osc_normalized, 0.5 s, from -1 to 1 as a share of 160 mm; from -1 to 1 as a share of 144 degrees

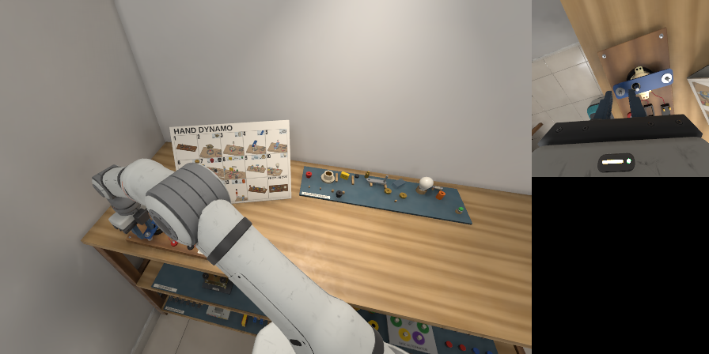R 324 641 69, 0 -1 -100, 98 -22 0, 29. Base. Camera 3 170 730, 69 16 -71, 23 -97 0

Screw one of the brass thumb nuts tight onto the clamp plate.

[0.249, -0.533, 0.246, 0.001, 0.000, 0.030, 0.48, 0.000, 0.000, 0.000]
